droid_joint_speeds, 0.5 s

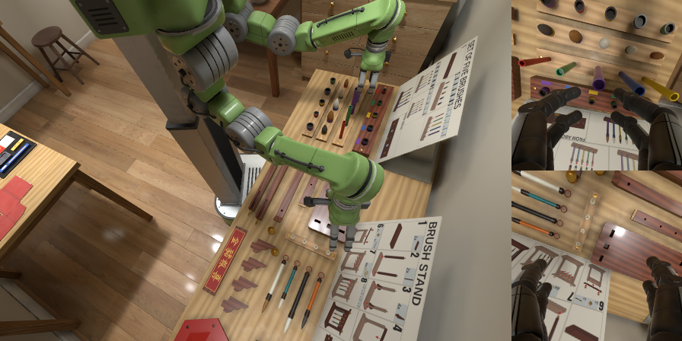R joints 39 -25 91 48 116 153 -14, 382 -446 178, 0 0 -100, 0 100 0, 126, tips 18 -74 147, 18 74 147, -18 74 147, -18 -74 147. L joints -17 0 65 50 63 -151 -23, 522 62 159, 1 -1 -100, 22 98 0, 42, tips 19 29 146, 18 -29 146, -18 -28 146, -18 28 147. Torso joints 729. Base. Camera 279 -664 866, -16 47 -87, 99 7 -15

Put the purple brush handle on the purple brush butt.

[0.00, -0.01, 0.01, 0.01, 0.00, 0.00, 0.00, 0.00, 0.000, 0.000, 0.000, 0.000, 0.000, 0.000, 0.000, 0.000, 0.000, 0.000, 0.000, 0.000, 0.01, -0.01, -0.21, 0.14, -0.17, 0.20, -0.16, 0.67, 0.000, 0.000, 0.000, 0.000, 0.000, 0.000, 0.000, 0.000, 0.000, 0.000, 0.000, 0.000, 0.000, 0.000, 0.000, 0.000]
